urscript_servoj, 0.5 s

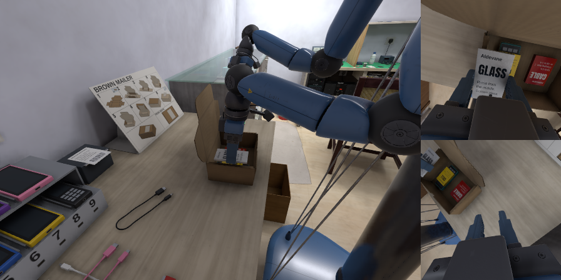R joints 20 9 103 34 -109 -71, 497 -244 1034, 18 49 -85, 90 -44 -7, 30. L joints -24 -3 103 -2 -97 33, 400 82 921, 5 2 -100, 16 -99 -1, 58. Torso joints 827. Base. Camera 266 567 1266, 34 -79 -51, -93 -37 -3
servoj([0.3523, 0.1593, 1.7957, 0.5852, -1.8993, -1.2370]) # right
rq_move(173) # right
servoj([-0.4198, -0.0513, 1.7908, -0.0377, -1.6981, 0.5735]) # left
rq_move(97) # left
set_torso([0.827])
set_base([0.000, 0.000, 0.0000])

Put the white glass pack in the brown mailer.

servoj([0.2838, 0.2306, 1.6660, 0.6230, -1.9063, -1.3316]) # right
servoj([-0.6174, 0.1323, 1.5461, -0.0382, -1.6412, 0.7736]) # left
rq_move(113) # left
